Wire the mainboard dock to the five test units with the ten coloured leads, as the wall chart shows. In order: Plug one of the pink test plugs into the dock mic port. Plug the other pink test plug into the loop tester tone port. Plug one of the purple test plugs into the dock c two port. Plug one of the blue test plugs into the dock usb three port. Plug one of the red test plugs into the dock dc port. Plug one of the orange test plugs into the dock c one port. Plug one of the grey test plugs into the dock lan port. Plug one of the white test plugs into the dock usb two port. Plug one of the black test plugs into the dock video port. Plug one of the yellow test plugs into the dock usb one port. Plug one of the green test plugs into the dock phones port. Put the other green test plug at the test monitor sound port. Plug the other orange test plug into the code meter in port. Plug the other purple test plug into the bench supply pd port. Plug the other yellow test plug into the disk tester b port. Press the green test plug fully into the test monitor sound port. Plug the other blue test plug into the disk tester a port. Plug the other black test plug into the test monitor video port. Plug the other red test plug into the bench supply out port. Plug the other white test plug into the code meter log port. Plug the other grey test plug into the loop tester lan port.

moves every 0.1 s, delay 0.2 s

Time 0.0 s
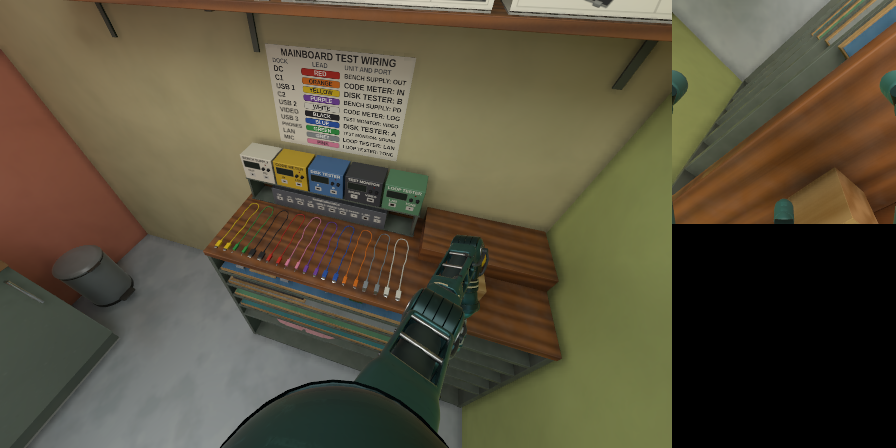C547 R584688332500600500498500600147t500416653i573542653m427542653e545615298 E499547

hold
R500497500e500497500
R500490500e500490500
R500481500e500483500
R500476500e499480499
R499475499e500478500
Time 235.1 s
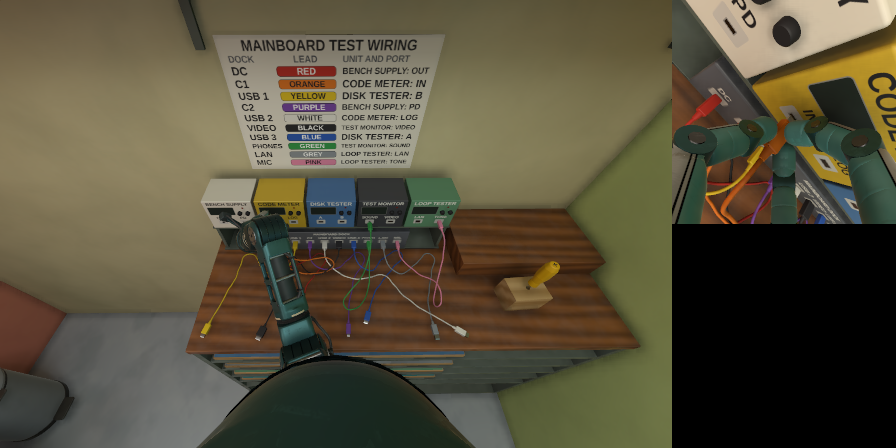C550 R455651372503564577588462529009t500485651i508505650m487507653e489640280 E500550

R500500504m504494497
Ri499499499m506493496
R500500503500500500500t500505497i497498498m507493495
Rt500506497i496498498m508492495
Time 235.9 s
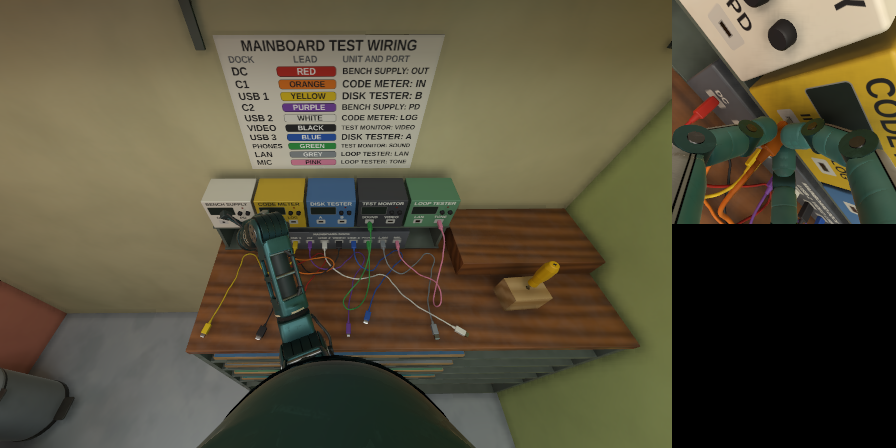C550 R454651374503565576588462529006t500485651i505503648m488507652e489639281 E500550

R501500505505500500500m522484484
R501501507506500500500t500517491m522484484
R500502509506500499500i491495494m522484484
R500502512m522484484
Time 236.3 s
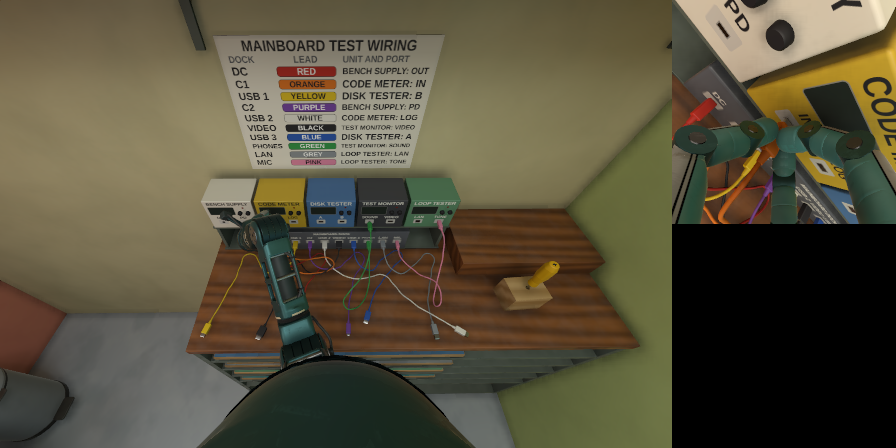C550 R455651374503563578588461528003t500486651i502501646m488507652e489640280 E500550

R500502513502500500500m522484484
Rm522484484
Ri494497497m522484484
Rt500516492i492495495
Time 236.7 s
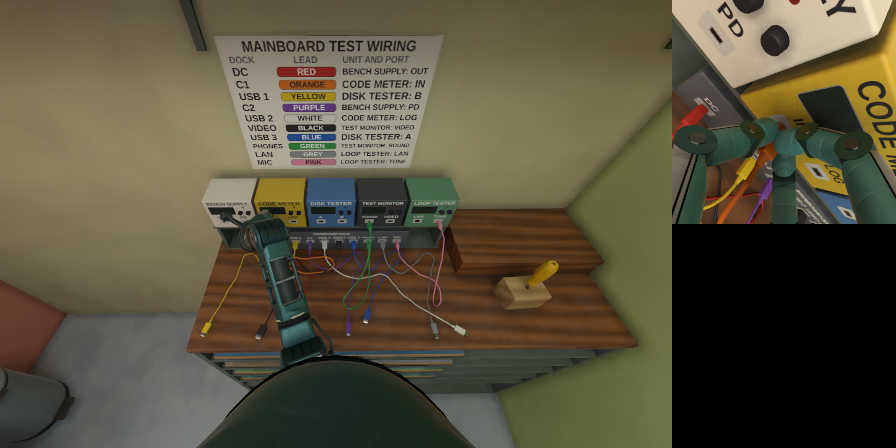C550 R454650377503558582587459526001t500486651i500500645m489507652e489640281 E500550

hold
R501503506t500514493i494496496m521488486
R501503500t500513494i496497497m519489488
R501502496t500512495i497498498m518490489
Rt500511495m517490490
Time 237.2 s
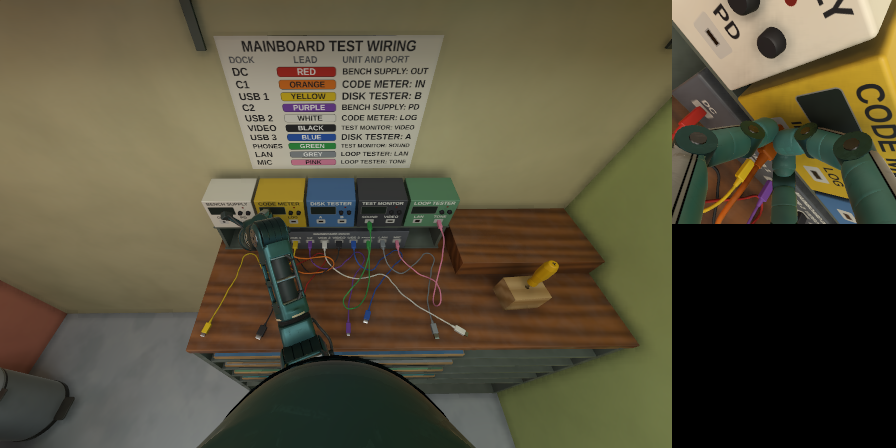C550 R454650377503558582587459526001t500486651i500500645m488507652e490640280 E500550

R501502497i497498498m516491490
Rt500511494i498499498
Rt500510495
Ri498499499m515491491
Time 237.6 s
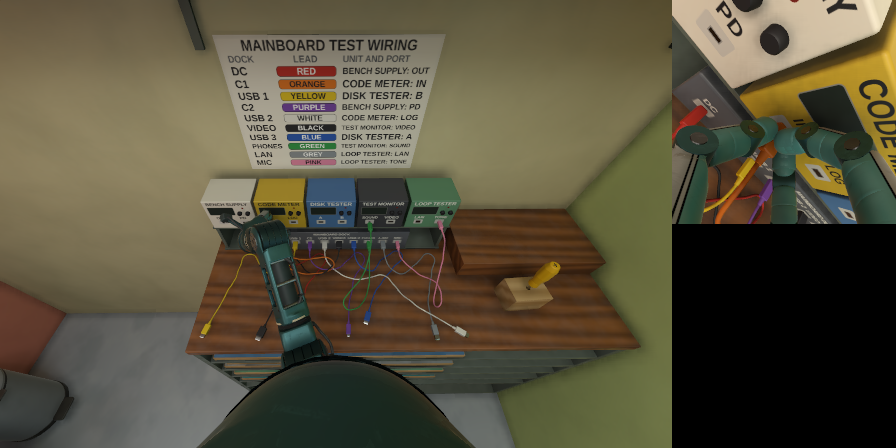C550 R455651375503557582588459526002t500486652i501500645m489507652e490641277 E500550

hold
R500501499t500506497i499499499m509495495
R500501502t500501499i500500499m502499499
R500501503t500499500i501500500m499500500
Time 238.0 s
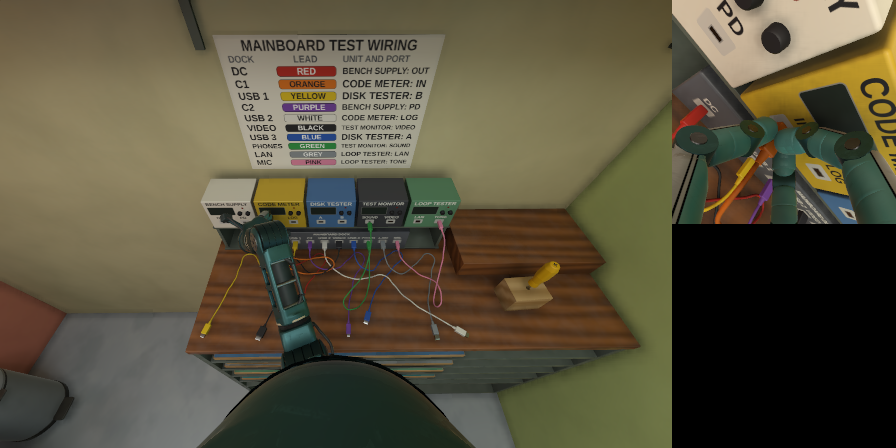C550 R455651375503557582588459526002t500485652i501501645m488507652e490641277 E500550

R500500501t500499500i502501501m499501500
R500500499t500498500i503502501m498501500
R500501497t500498500i503502501m498501500
R500501495t500497499
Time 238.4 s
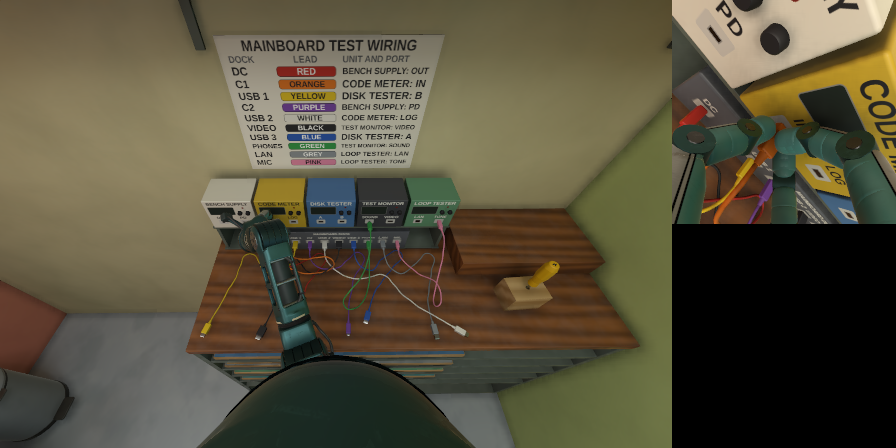C550 R455651375503557582587459526006t500483652i502501645m487508653e490641279 E500550

R500500492t500498500
R500499491t500500501i506504503m498501499
Rt500500501i509505505m498501500
Ri510506505
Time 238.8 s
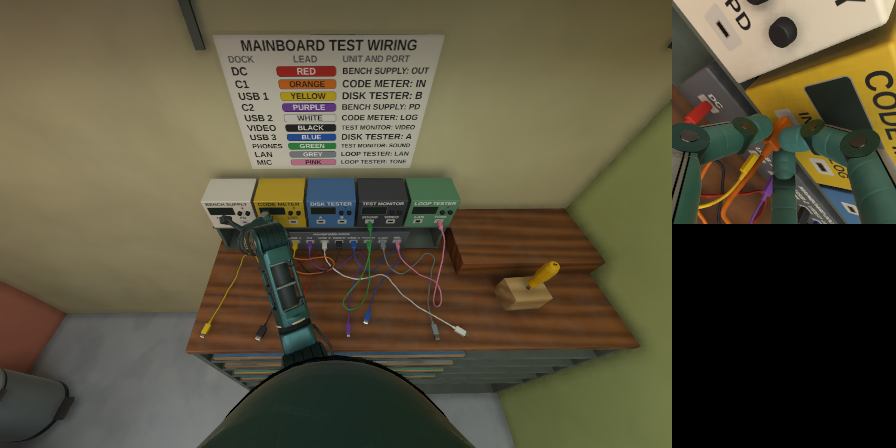C550 R455651373503558582588459526011t500481651i504502646m485509653e490641277 E500550

Ri508504504
Ri505503502
hold
Ri502501501
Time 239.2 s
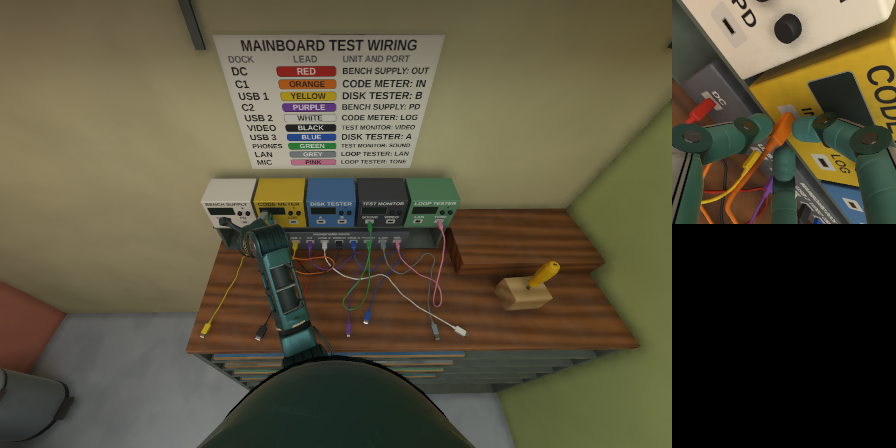C550 R455651372503558582587459526020t500481652i515508651m484509653e490642276 E500550

R500497495
R500493488
R500490482
R501489479
R501489480
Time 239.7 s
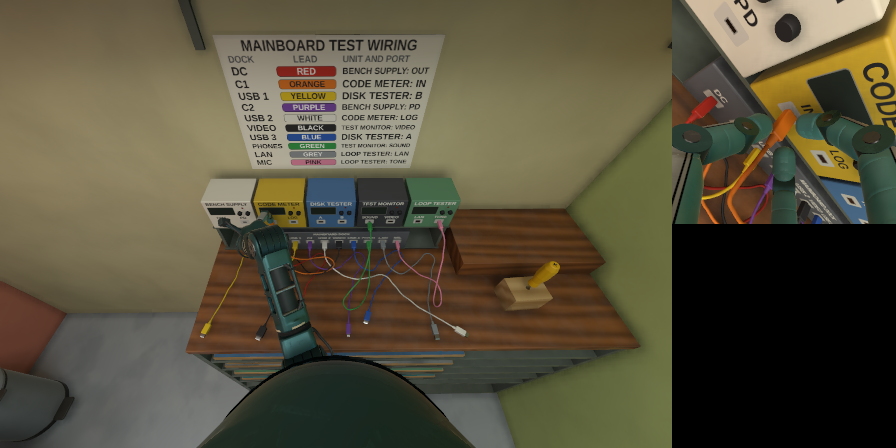C550 R455650370503557582587459526021t500481652i517510652m484509653e490642275 E500550

R500491482
R500495489
R500498496
R500499500
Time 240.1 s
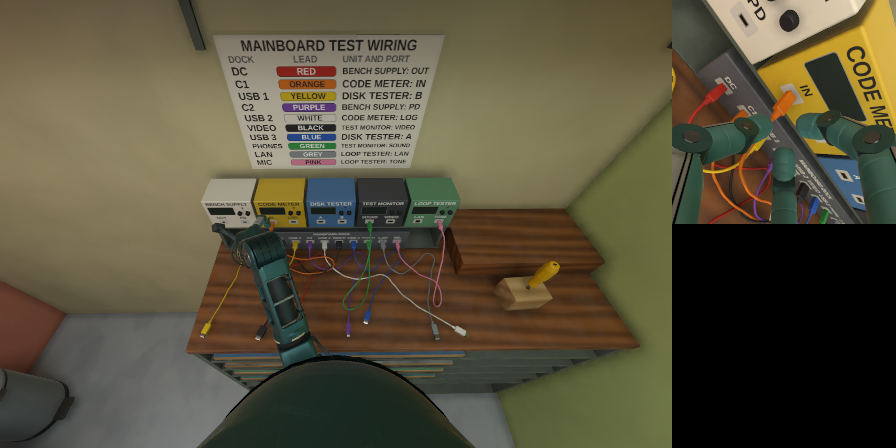C550 R455645362503557582587459526021t500481652i517510652m484509653e491644271 E500550

hold
hold
R500496500
R500488500e499490502
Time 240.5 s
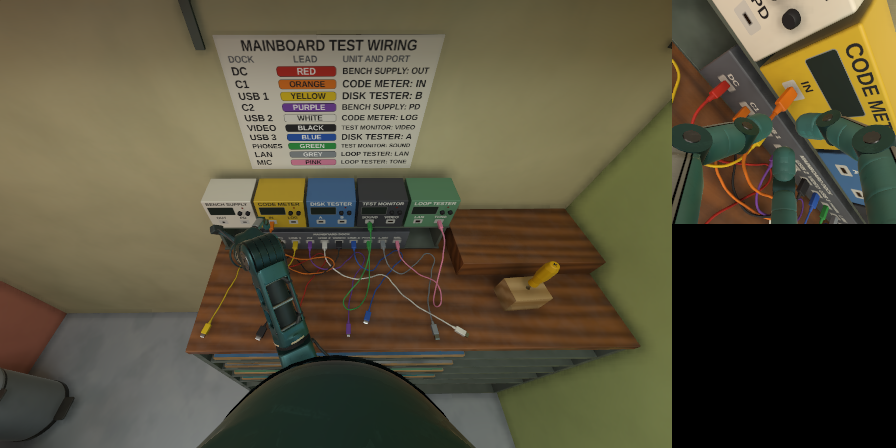C550 R455645361503558582587459526021t500481652i517510652m484509653e491644270 E500550

R500480500e499481502
R500474500e499476502
R500476500e499477501
R500477500e500478501
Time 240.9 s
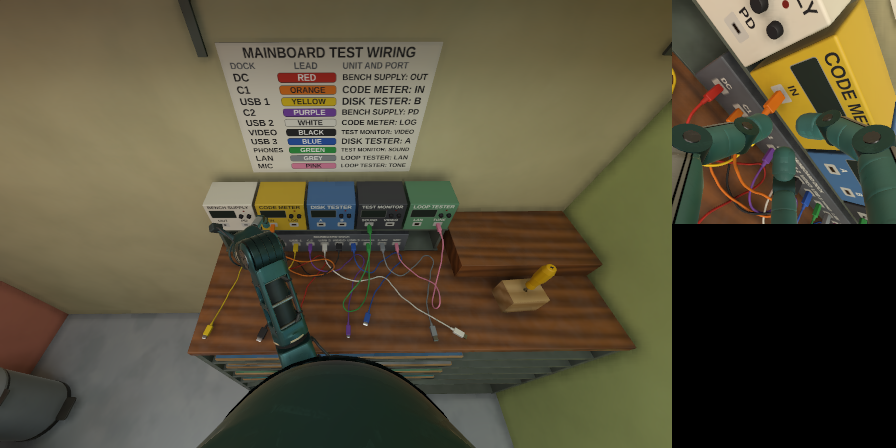C550 R455643361503557582588459526021t500481652i517510652m484509653e491644271 E500550

R500482500e501479499
R500488500e502483496
hold
hold
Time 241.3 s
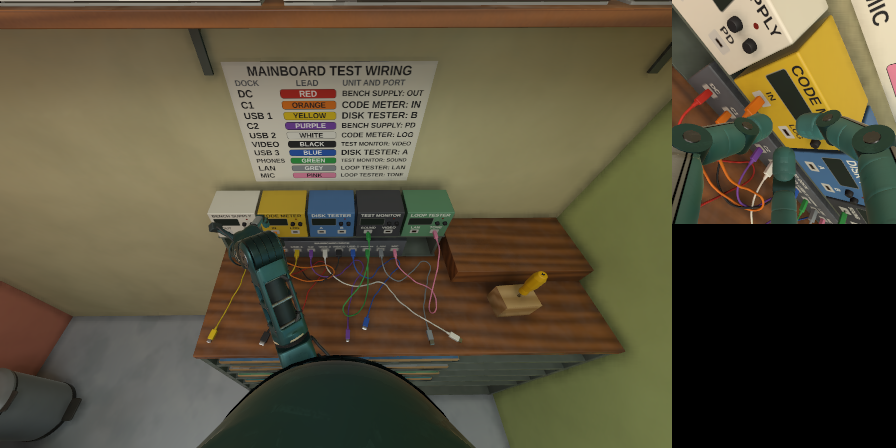C550 R455643361503557582588459526021t500481652i517510652m484509653e490644271 E500550

hold
hold
R500500500500499499500t500499500
R502500500502495496500t500498500i501501500m498501500
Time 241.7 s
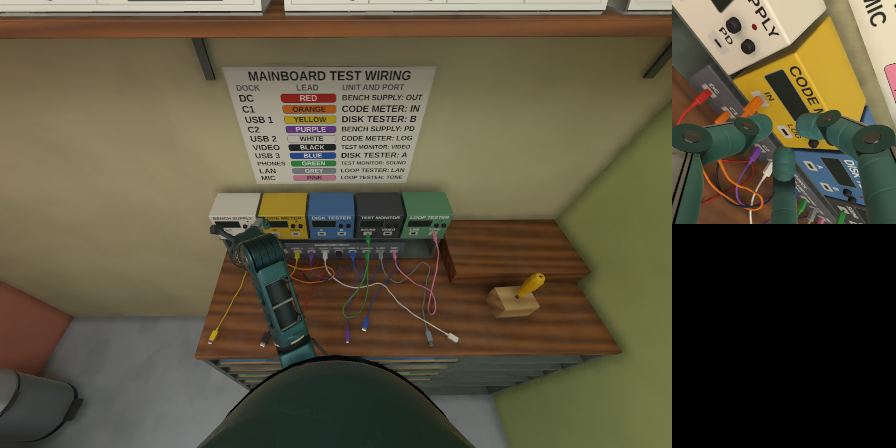C550 R455645361503557582587459526021t500481652i517510652m484509653e491644271 E500550

R503501500504491492500
R506504500506485487500
R507507498507481483500
R507508492508477481500
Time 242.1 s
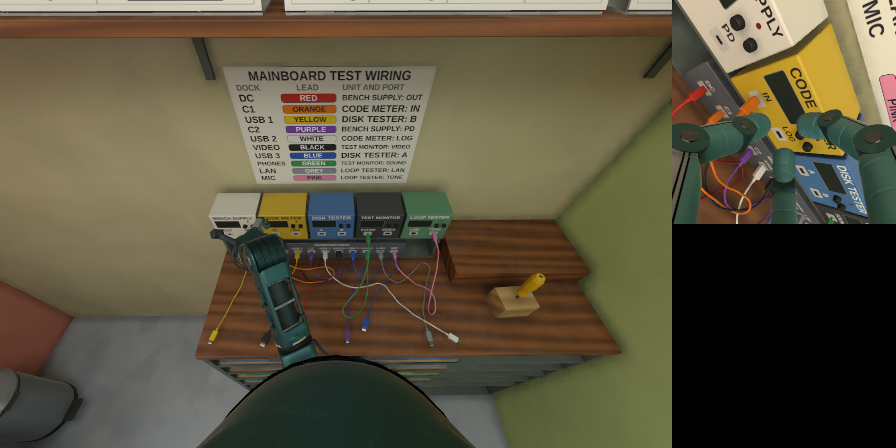C550 R455645361500554584581451532024t500479652i518510652m482510653e491644270 E500550

R507509488509475480500
R509511488509473479500
R511513492508473479500
R513514495508474479500
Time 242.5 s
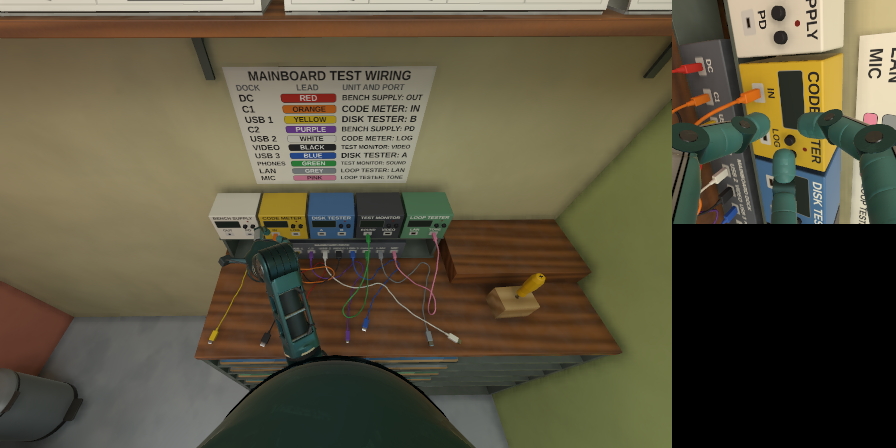C550 R458648358485546588552428547025t500479652i518510653m482511653e495646265 E500550

R514515495507474479500
R513515492507473479500
R513515490506472479500
R513512489506472480500
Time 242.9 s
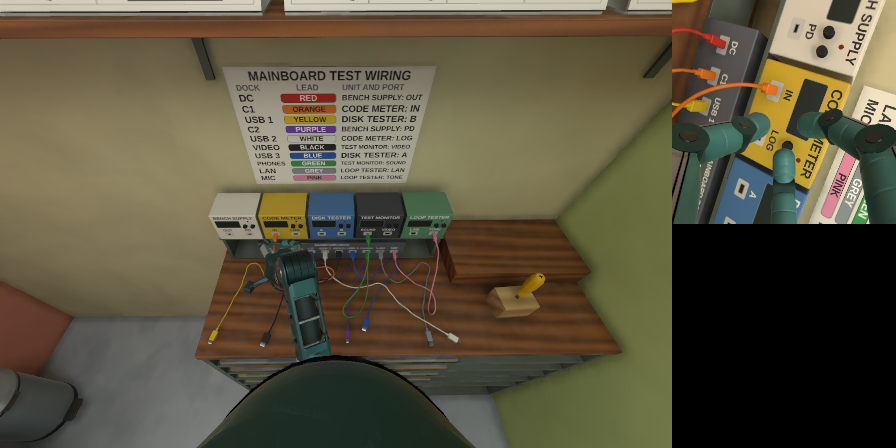C550 R463654355465543583509413549025t500479652i518510653m482511653e499648261 E500550

R515508490506472481500
R516505492507472481500
R518503493507472481500
R518500494506471481500
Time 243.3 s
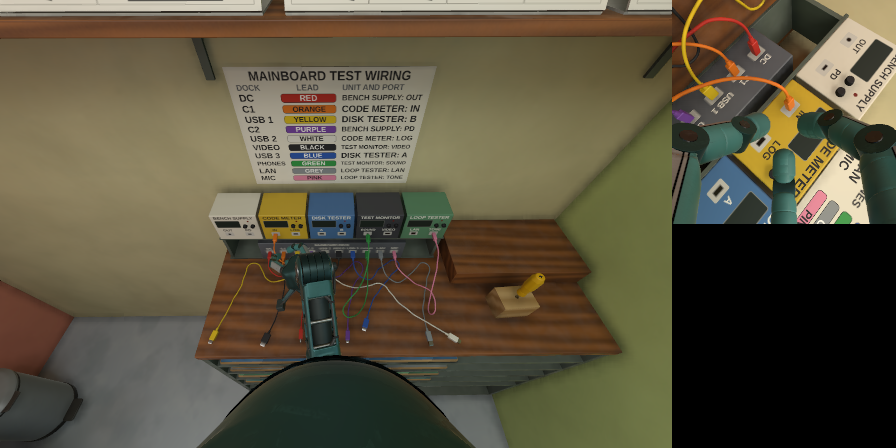C550 R468659351447549569468413536025t500479652i518510653m482511653e501648260 E500550

R518499494506471481500
R519501493505471481500
R521503492504472481500
R524507491501472480500
